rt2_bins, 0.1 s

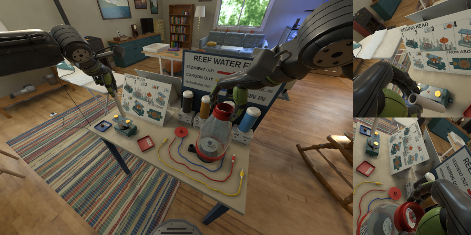R 377 -135 407, 1 0 -100, 87 49 1, 49, tips 16 15 124, 24 78 125, 6 80 125, -10 43 56, -22 42 51. L 557 275 366, 1 -1 -100, -96 -27 -1, 13, tips 15 -31 125, 24 -60 125, 6 -58 125, -10 -43 56, -22 -42 51. Base. Head 0 42. Camera 109 3 624, 74 0 -67, 0 -100 0

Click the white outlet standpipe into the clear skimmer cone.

0 126 126 129 128 128 128 163 128 128 128 128 128 128 128 128 128 128 128 128 128 128 128 126 126 130 128 128 128 254 128 128 128 128 128 128 128 128 128 128 128 128 128 128 128 131 134 125 128 128
